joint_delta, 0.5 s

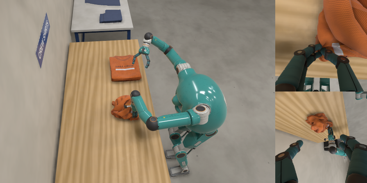R joints 19 81 47 113 -60 93 67, 395 -347 1099, 36 60 -71, -86 51 0, 100, tips 0 -59 146, 12 58 147, -12 58 147. L joints 108 33 -78 91 -92 85 -9, 480 -24 849, 2 0 -100, 0 -100 0, 0, tips 0 6 146, 12 -6 147, -12 -4 147. Torso joints 411. Base. Camera 664 1175 2375, -12 -69 -72, -99 14 3

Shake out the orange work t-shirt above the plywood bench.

R500500500500500500500501t500500500i500500499m500500499 L525508518503525525500501t500470481i500524486m500523487 B500500500
